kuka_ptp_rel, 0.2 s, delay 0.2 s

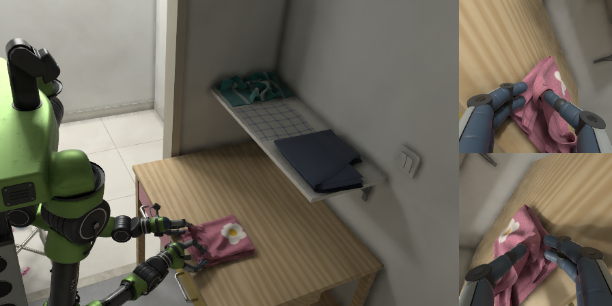R joints -28 -20 102 5 14 136, 520 -61 796, 91 0 -41, -30 -69 -66, 24, tips 0 -21 145, 12 20 147, -12 20 147. L joints -22 -22 102 2 20 147, 520 97 796, 91 0 -40, 34 -55 77, 25, tips 0 21 146, 12 -20 146, -12 -21 147. Torso joints 548. Base. Camera -65 -1109 2104, 43 70 -58, 88 -46 10

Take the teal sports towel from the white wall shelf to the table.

R: PTP_REL {A1 -0.90, A2 -1.42, A3 1.23, A4 3.43, A5 0.31, A6 -3.41}
R: GRIP(27.2)
L: PTP_REL {A1 -0.53, A2 -1.50, A3 1.28, A4 1.46, A5 0.27, A6 -1.45}
L: GRIP(27.6)
L: SET_index({index_x 0.0, index_y -2.1, index_z 0.1})
L: SET_middle({middle_x 0.0, middle_y -0.9, middle_z 0.2})
